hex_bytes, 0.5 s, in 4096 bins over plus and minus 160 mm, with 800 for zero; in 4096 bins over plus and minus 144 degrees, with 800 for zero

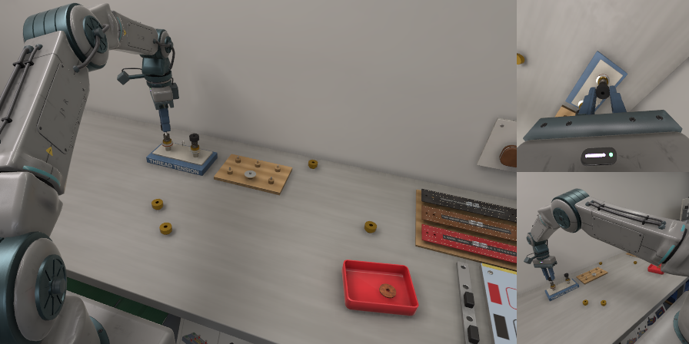R -248 505 920, 1 100 0, -35 1 94, 24. Base. Camera 1435, 2 58 81, 100 -3 0

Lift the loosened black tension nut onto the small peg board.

6256FF74780380575DD4F800800800
